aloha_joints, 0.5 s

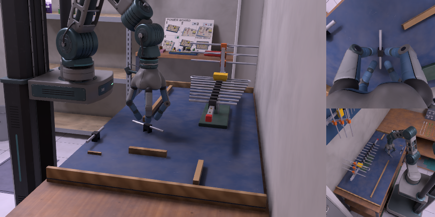R joints 64 -41 15 123 0 42 -38, 429 -277 69, 0 0 -100, 96 26 0, 37, tips 0 -28 158, 28 0 157, 0 28 157, -28 0 157. Torso joints 584. Base. Camera 696 -1388 445, -18 94 -29, 98 20 3
[1.124, -0.724, 0.263, 2.143, 0.003, 0.730, -0.668, 0.23, 0.000, -0.028, 0.158, 0.028, 0.000, 0.157, 0.000, 0.028, 0.157, -0.028, 0.000, 0.157, 0.584, 0.000, 0.000, 0.000]

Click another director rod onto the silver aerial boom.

[1.117, -0.712, 0.338, 2.144, 0.003, 0.665, -0.664, 0.23, 0.000, -0.028, 0.158, 0.028, 0.000, 0.157, 0.000, 0.028, 0.157, -0.028, 0.000, 0.158, 0.584, 0.000, 0.000, 0.001]
